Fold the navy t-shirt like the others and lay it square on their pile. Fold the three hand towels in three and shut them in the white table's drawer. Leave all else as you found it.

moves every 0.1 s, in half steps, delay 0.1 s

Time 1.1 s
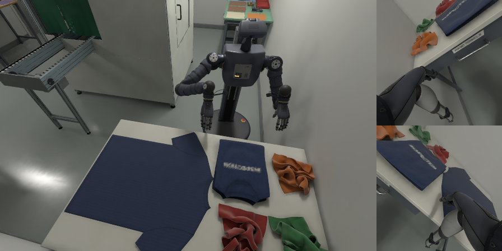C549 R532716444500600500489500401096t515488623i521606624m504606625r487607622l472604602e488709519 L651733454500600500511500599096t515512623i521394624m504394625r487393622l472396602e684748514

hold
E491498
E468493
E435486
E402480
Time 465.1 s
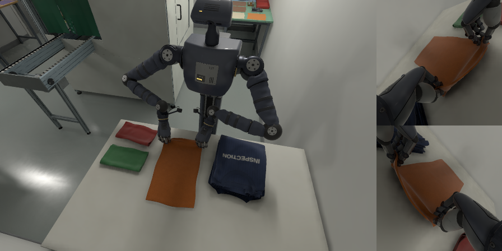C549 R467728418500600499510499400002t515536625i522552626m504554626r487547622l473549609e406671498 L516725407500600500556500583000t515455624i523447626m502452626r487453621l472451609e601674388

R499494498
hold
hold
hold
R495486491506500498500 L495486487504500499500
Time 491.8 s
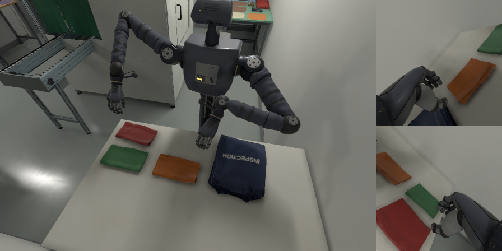C549 R403680441499600492489491401035t515522624i521572625m504572625r488572622l472575609e414596538 L515688384488598483558521579036t515479624i521428625m504428626r488427621l472425609e611654381

hold
hold
hold
hold
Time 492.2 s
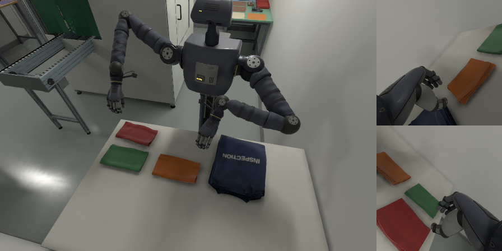C549 R403680441499600491489491401035t515522624i521572625m504572625r488572622l472575609e414596538 L515688384488598483558521579036t515479624i521428625m504428626r488427621l472425609e611654381

hold
R502500499
hold
hold
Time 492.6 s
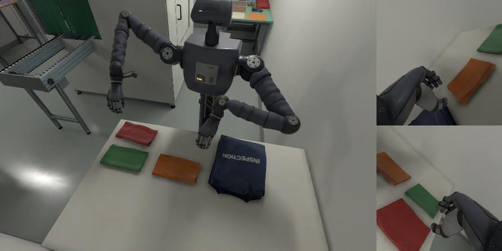C549 R403680441499600492489491401035t515522624i521572625m504572625r488572622l472575609e414596538 L515688384488598483558521579036t515479624i521428625m504428626r488427621l472425609e611654381

hold
B500500502
B500500509
B499500519
B499500530
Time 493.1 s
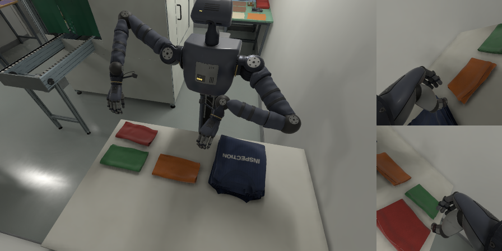C549 R404680439499600491491491401035t515522624i521572625m504572625r488572622l472575609e414596537 L517688384488598483556521580036t515479624i521428625m504428626r488427621l472425609e612654382

R504498499 B499500539
R504498499500498500500 B498500549
R501500498 L502500499 B497500557
B498500564
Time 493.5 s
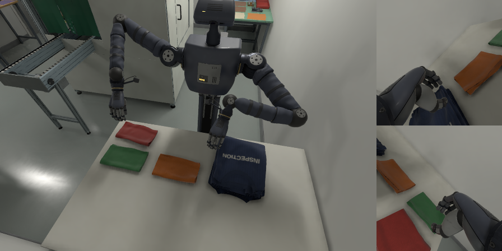C549 R412680423501600491504491400035t515522624i521572625m504572625r488572622l472575609e409596524 L531688383490598482546521586036t515479624i521428625m504428626r488427621l472425609e624654392

B498500569
L502500500 B497500575
B497500579
B497500582
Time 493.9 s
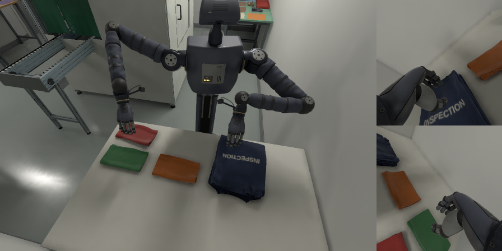C549 R429680400502600492524491403035t515522624i521572625m504572625r488572622l472575609e405596499 L554688385494598480527521594036t515479624i521428625m504428626r488427621l472425609e642654413

R502500500 L502500500 B497500582
R502500500 B497500583
B497500581
B497500579
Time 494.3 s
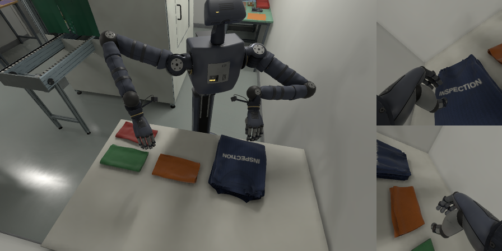C549 R455680378504600493547492412035t515522624i521572625m504572625r488572622l472575609e407596468 L579688394499598479503521598036t515479624i521428625m504428626r488427621l472425609e658654442

B497500575
B497500570
B498500563
R497500501 B498500556
